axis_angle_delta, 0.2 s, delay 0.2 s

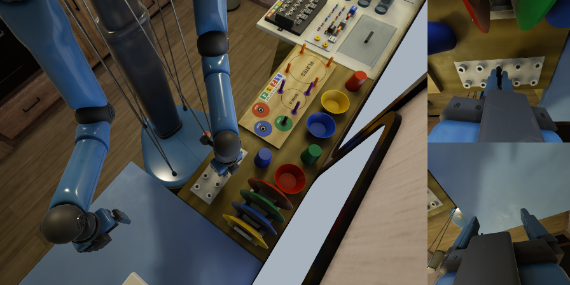R 399 -432 943, 0 0 -100, 0 -100 0, 94. L 454 -44 827, 0 0 -100, -4 -100 0, 12. Base. Camera 644 -232 1671, -32 24 -91, 66 75 -3

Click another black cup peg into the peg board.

right position: 0.0 0.0 0.0
left position: -2.1 5.8 2.1; rotation: -0.02 -0.01 1.00 2.3; gripper: 0.0
base: 0.0 0.0 0.0
